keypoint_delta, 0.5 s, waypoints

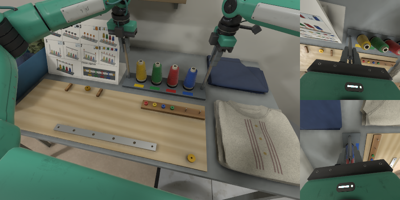R 273 352 511, -1 100 -1, -5 -1 -100, 23. L -109 352 594, 0 100 0, 98 0 -22, 14. Base. Head 15 50. Camera 537, 1 77 64, 100 -1 0

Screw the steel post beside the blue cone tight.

R499500499492499477511500526 L498499500487500502515500496 B500500500 E499500
